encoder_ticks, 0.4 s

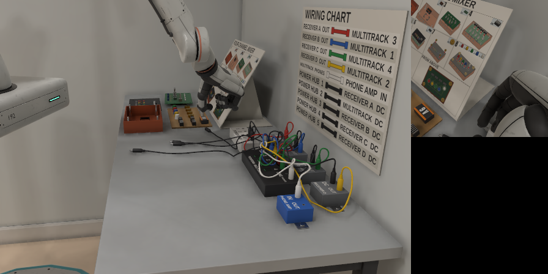R joints -27 42 106 89 33 -104, 539 420 93, -26 32 -91, 74 67 2, 4, tips 24 48 155, 25 86 157, 9 62 106, -14 57 94, -30 55 85. Torso joints 589. Base. Camera 754 -726 422, -20 92 -34, 98 21 0
1741,2522,3260,3055,2428,860,4,24,48,155,25,86,157,9,62,106,-14,57,94,-30,55,85,589,0,0,2048

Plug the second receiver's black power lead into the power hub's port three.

1691,2553,3304,3489,2397,518,4,24,48,155,25,86,157,9,62,105,-14,57,94,-29,55,85,589,0,0,2048
